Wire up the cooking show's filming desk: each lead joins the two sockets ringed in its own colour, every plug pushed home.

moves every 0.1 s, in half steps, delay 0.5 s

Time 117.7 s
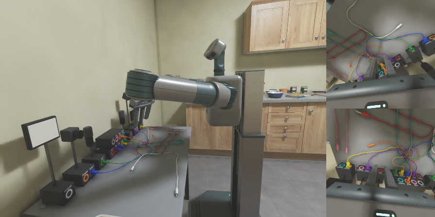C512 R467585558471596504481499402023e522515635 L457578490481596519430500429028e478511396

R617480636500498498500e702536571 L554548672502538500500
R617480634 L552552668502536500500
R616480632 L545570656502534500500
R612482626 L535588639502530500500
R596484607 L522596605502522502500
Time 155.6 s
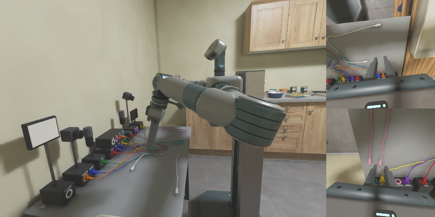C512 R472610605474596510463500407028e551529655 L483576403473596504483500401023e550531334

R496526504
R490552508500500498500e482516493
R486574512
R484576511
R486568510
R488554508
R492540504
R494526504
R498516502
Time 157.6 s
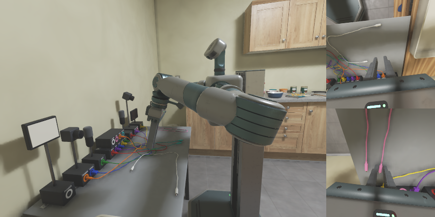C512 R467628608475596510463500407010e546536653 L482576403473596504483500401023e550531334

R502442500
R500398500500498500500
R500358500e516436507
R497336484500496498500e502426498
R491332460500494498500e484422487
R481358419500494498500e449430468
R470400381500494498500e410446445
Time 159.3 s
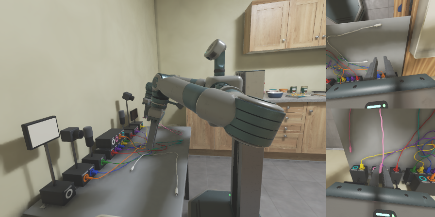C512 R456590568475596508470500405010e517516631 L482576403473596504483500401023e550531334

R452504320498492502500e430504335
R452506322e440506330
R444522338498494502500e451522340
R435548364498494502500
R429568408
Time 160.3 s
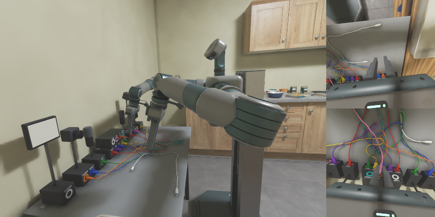C512 R435596501475597506478500402010e488520572 L483576403473596504483500401023e550531334

R500500504
hold
hold
R502498502
hold
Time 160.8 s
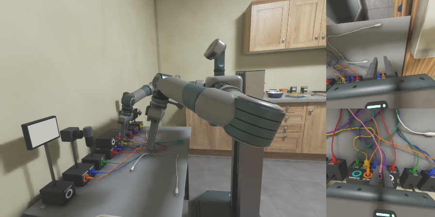C512 R426605497474597505479500402010e487526567 L482576403473596504483500401023e550531334

hold
R504496502
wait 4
R502498502
hold
hold
R494500506
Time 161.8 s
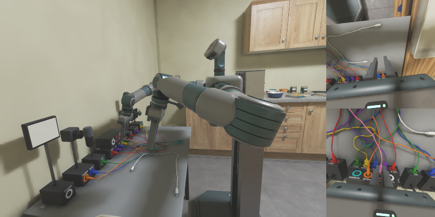C512 R426605498474596505479500402010e487526567 L482576403473596504483500401023e550531334

R486500508502500500500
R478500509
R474498507
R464498509500500502500
R456498510
R460498513
hold
R484498507
R492498506
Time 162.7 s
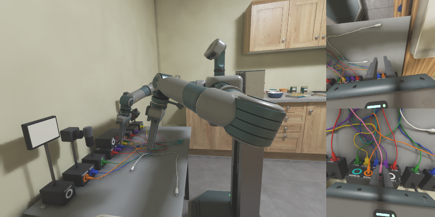C512 R423605499475597506479501402010e486527565 L482576403473596504483500401023e550531334

R500498504
R504498502
R504498502
hold
hold
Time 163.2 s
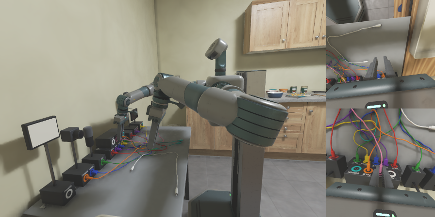C512 R421605499477597506479501402010e486528563 L483576403473596504483500401023e550531334

hold
hold
R504498504500500500518
hold
R504498502
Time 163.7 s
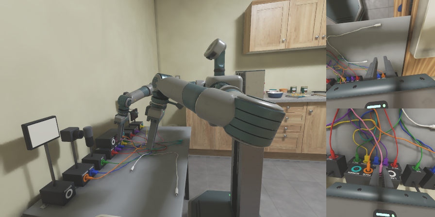C512 R421605499474596506479500402010e486527565 L482576403473596504483500401023e550531334

hold
R504492502
R514466506
R529436519500504500500
R550422556500510500500
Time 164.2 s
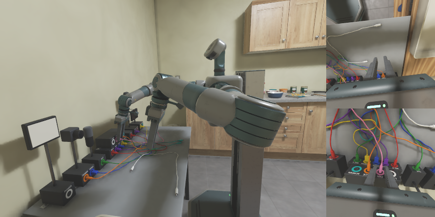C512 R421605499474596506479500402028e486527565 L482576403473596504483500401023e550531334

R569428596500520500500
R577452635500528500500
R579476655500534500500
R578494665500538500500
R578502667500542498500
R580504667500544498500
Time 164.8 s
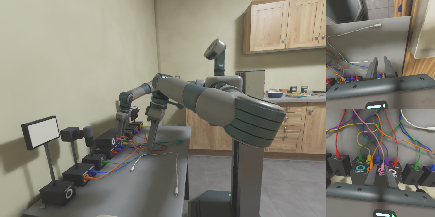C512 R425597503474596507476500403028e488520574 L482576403473596504483500401023e550531334

R580504669500546498500
R580504669500546498500e574492625
R578506669502548498500e580494621
R578506669502548498500
R578506669502548498500
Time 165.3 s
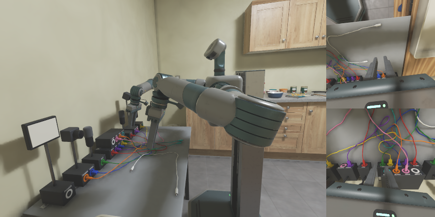C512 R438593529475596511457500410028e495516596 L482576403473596504483500401023e550531334

R578506667500546500500
R578504667500544500500
R578508667500542500500e613512600
R576514667502542500500
R569538658502538498500
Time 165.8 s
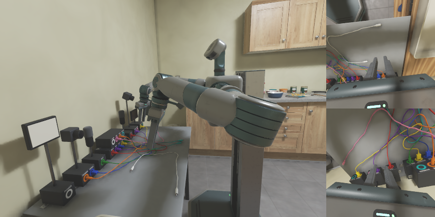C512 R454594565481596519429500429028e513516626 L483576403473596504483500401023e550531334

R555562642502534498500
R536578609500526498500
R517580573
R507556540500508500500
hold
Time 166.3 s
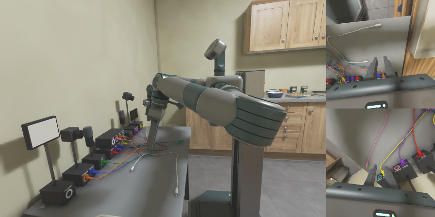C512 R468596597486596524412499453028e535519646 L483576403473596504483500401023e550531334

R502510506
hold
R502500500
hold
hold
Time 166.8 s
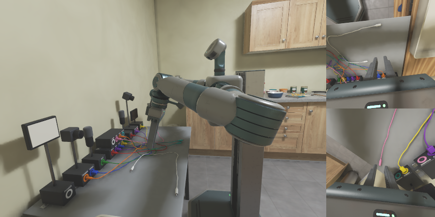C512 R474609615491596525406501465028e543526652 L482576403473596504483500401023e550531334

hold
hold
R502500498
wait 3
R502498500
hold
hold
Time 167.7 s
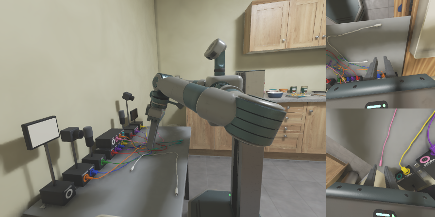C512 R474610615491596526406500466028e543526652 L483576403473596504483500401023e550531334

R500524506502502502500
R498550514e494518498
R495572520e490528496
R495576522e490530496
R495566518
R496554514
R498540512
R500528508
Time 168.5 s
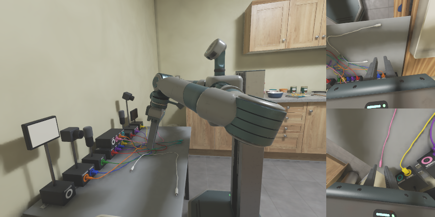C512 R473616616491596526406500466028e542529651 L483576403473596504483500401023e550531334

hold
R500508502
hold
R502500500
hold
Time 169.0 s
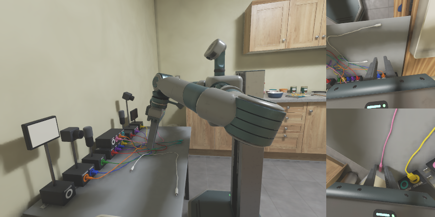C512 R472627619491596527406500466028e541533651 L483576403473596504483500401023e550531334

hold
R502498500500500500472
hold
hold
hold
hold
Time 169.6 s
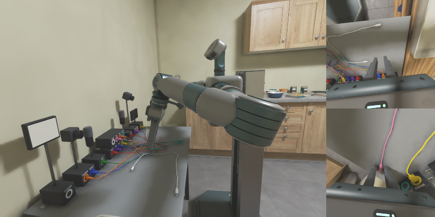C512 R472628619491596527406500466028e541534651 L483576403473596504483500401023e550531334

hold
R496484490
R487460468500498500500
R474434443500480500500
R467416425500452500500
R461412415500424500500
R459418409500406500500e482454487
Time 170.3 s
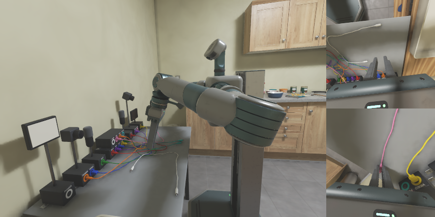C512 R472628619491596527406500466010e541534651 L483576403473596504483500401023e550531334

R455438406500398500500e475464481
R451466400500394500500e467478477
R441504404500402500500e455502470
R429544415500416502500e445520462
R422564441498440502500
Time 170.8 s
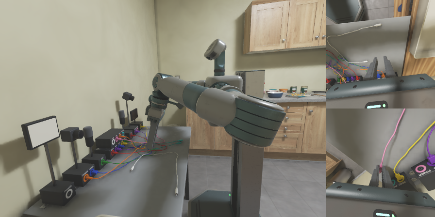C512 R466615607484596523417500444010e537527648 L482576403473596504483500401023e550531334

R423566471498464502500
R438548494
R462528503500494502500
hold
hold
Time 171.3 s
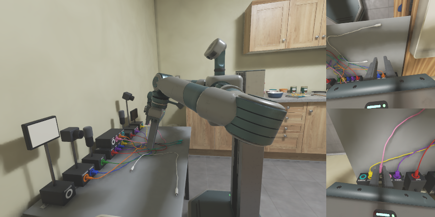C512 R455613589474596510468501405010e528527642 L483576403473596504483500401023e550531334

hold
hold
hold
hold
R502498502
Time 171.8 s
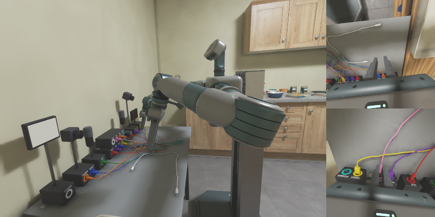C512 R445621587472596506479500402010e524530638 L483576403473596504483500401023e550532334

hold
R502498504
hold
hold
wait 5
R496498502
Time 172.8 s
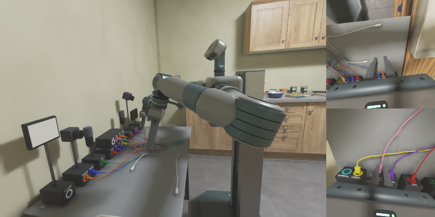C512 R445621588472596506479500402010e524530639 L482576403473596504483500401023e550532334

R488498502
R480498503
R476500505
R464500509
R456500510
R462498511
hold
R484498507
R494498504
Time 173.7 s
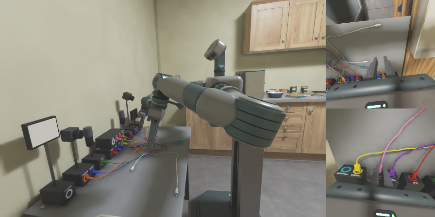C512 R442621588473596506479500402010e522531637 L483576403473596504483500401023e550532334

R500498502
R506498502
hold
R504498500500500504500
hold
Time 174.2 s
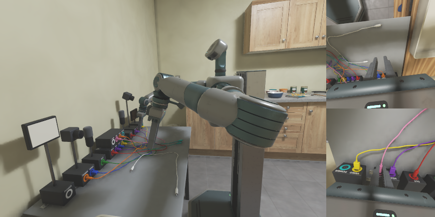C512 R440621589475597506479500402010e520531635 L483576403473596504483500401023e550531334

hold
hold
hold
hold
R506496500
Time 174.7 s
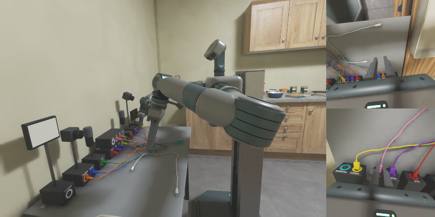C512 R440621588472596506479500402010e521531637 L482576403473596504483500401023e550532334

hold
hold
hold
R506496500500500500518
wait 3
R506482500
R516452497500502500500
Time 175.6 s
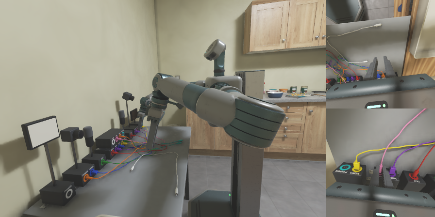C512 R440621588472596506479500402018e522531637 L482576403473596504483500401023e550532334

R530414491500516500500
R547384480500538500500e506436500
R565378462500560500500e494424486
R580394443500578498500
R593422425500588498500
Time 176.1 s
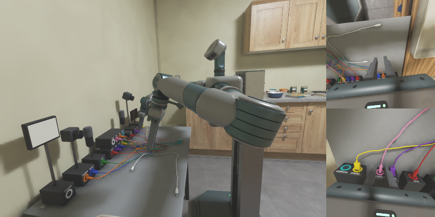C512 R441619588472596506479500402028e522530637 L482576403473596504483500401023e550532334

R597452411500594498500
R599474405500598500500
R599490401500600500500
R599496401500602498500e431490418
R597498401498602498500e435492416
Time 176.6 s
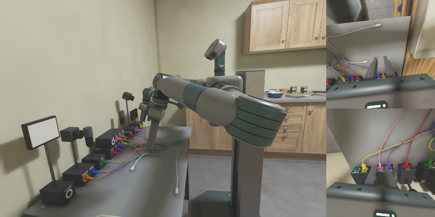C512 R451600582475596514450500414028e523520637 L483576403473596504483500401023e550531334

R597498401498604498500e441492418
R597498403500604500500e447498422
R597498403500602500500e453498424
R597498403500602500500e458498429
R595498401498602500500e464500433
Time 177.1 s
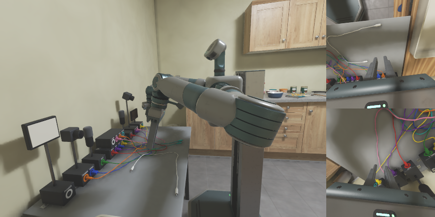C512 R471596562491596527405500469028e509514621 L482576403473596504483500401023e550531334

R597498401498602500500e470498439
R600500399498600500500e472502441
R604504399498598498500e476500445
R603522404498596498500
R601546413498592498500
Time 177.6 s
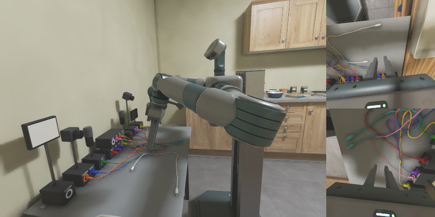C512 R488596544508596527404499529028e501513609 L482576403473596504483500401023e550531334

R590566435500576500500
R567576462500554500500
R545566484498532500500
R524542495
hold
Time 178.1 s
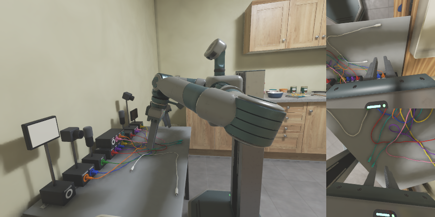C512 R509599523523596515447500585028e495513596 L483576403473596504483500401023e550531334

hold
R504500502500500500500
R502500502
hold
hold
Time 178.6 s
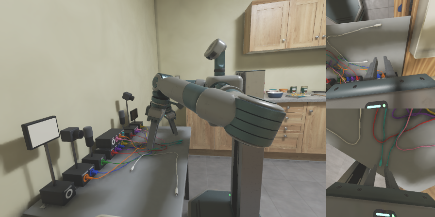C512 R518610518526596508470500595028e493521594 L482576403473596504483500401023e550531334

hold
R500500502
hold
hold
hold
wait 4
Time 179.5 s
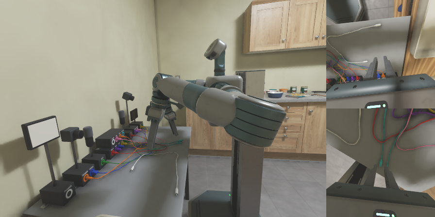C512 R517610518526596509470500595028e493521594 L482576403473596504483500401023e550531334

R510526506
R520552509500502500500
R526574511
R526576509
R522568507
R518554505e496538496
R514540504e498526498
R510528504e498514498
Re500514500
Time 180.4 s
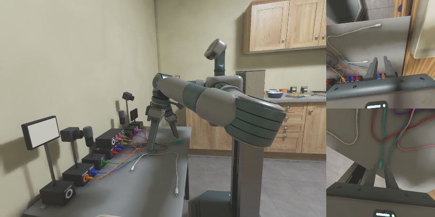C512 R520618519527596508470500596028e493528594 L482576403473596504483500401023e550531334

hold
hold
hold
R502500502500500500472
hold
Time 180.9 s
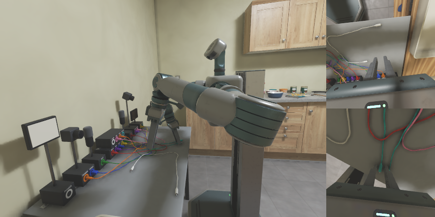C512 R522627520527596508471500596028e492533593 L483576403473596504483500401023e550531334

hold
R502498500
hold
hold
R502492502
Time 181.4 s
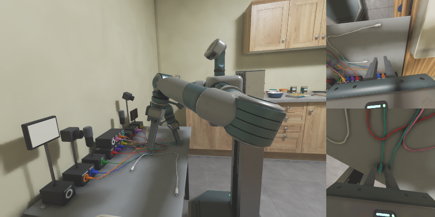C512 R523628520527596508471500596011e492534593 L482576403473596504483500401023e550531334

R502464502498496502500
R502426502498490502500
R502388500500468500500
R502362502500444500500e501390472
R492354500502422500500e499386460
R476356501502410500500e503394460
R446378502502402498500e503422464
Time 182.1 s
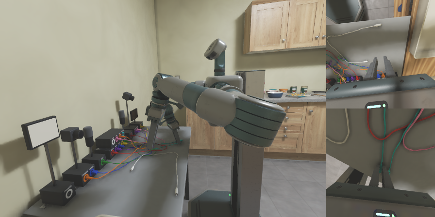C512 R522626520526596508470500595010e493531594 L482576403473596504483500401023e550531334

R416406501502398498500e501448470
R392440500502396498500e497476474
R378468500500396500500e497492478
R370488500500394500500
R368496499500394502500
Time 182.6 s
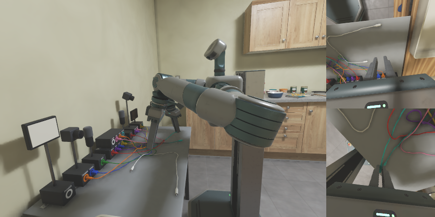C512 R520600520520596518434500575010e493511588 L483576403473596504483500401023e550531334

R368500499500394502500
R366502501500394504500
R366504501500394502500
R364504501500394502500e501514516
R362504499500394502500
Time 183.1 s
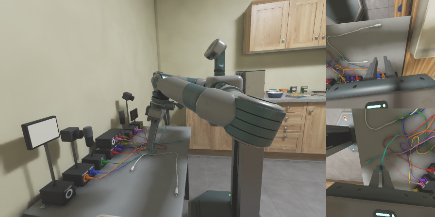C512 R499590519505596527401501515010e492509584 L482576403473596504483500401023e550531334

R358504499500396504500
R356508501500398504500
R354516503500402504500
R358540507500414502500
R368564509498430502500
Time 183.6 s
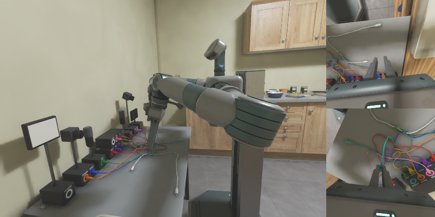C512 R473591519487596524415501447010e492512587 L482576403473596504483500401023e550531334

R390574512498454504500
R413568513
R446546512500490504500
hold
R492510504
